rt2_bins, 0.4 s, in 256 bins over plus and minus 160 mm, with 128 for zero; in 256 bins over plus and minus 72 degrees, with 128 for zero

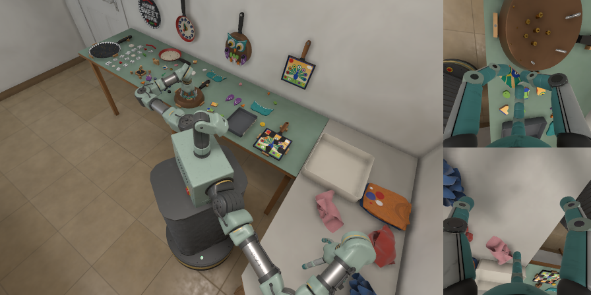R 311 -538 206, 0 0 -100, -31 95 0, 142, tips 0 -82 147, 71 41 147, -71 41 147. L 190 668 124, 11 22 -97, 37 89 25, 27, tips 0 14 143, 24 -8 146, -23 -8 146. Base. Camera -156 -484 1128, 29 52 -80, 91 -42 5

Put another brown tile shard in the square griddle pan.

0 128 128 128 128 128 128 0 128 128 128 128 128 128 128 128 128 182 59 128 127 129 146 233 128 128 128 128 128 128 128 128 128 128 128 128
